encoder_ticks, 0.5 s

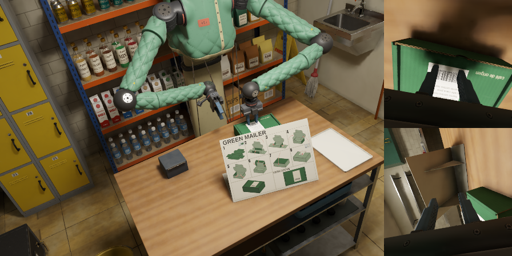R joints 56 46 -114 135 -34 -101 17, 534 -150 972, 96 -7 -26, -26 2 -97, 40. L joints 62 32 -94 114 60 -83 80, 576 12 884, 0 0 -100, 7 100 0, 36. Torso joints 854. Base. Camera 1894 -668 2058, -76 19 -62, 35 92 -15
2688,2574,750,3587,1658,900,2239,40,2750,2416,981,3346,2730,1103,2962,36,854,0,0,2048

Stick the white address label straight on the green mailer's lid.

2689,2574,750,3590,1658,897,2237,40,2799,2500,1009,3459,2786,1063,2971,56,852,0,0,2048
